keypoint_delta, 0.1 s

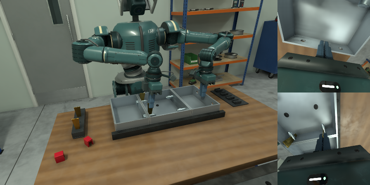R 34 393 667, -10 99 -4, 25 -1 -97, 2. L 317 425 810, 0 100 0, -26 0 97, 4. Base. Camera 489, -2 44 90, 100 5 0

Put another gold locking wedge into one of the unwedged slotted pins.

R499505499501500497499500506 L500500500499500504501500496 B500500500
